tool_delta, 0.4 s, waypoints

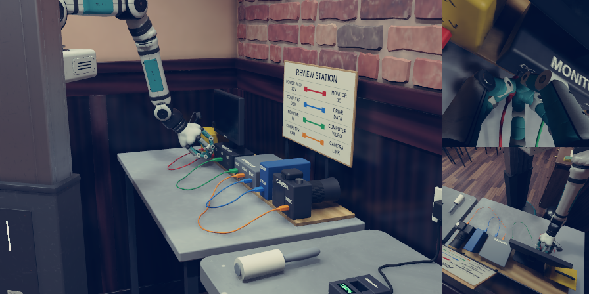R -49 499 1888, 66 72 21, 5 23 -97, 4, tips 0 -8 142, 9 -3 141, 5 7 141, -3 13 144, -11 -8 144. Base. Camera 550, 0 24 97, 100 1 0

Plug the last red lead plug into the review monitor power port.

R504498503500500500502t500515489i478507482m487482483r513474478l526514478 B500500500
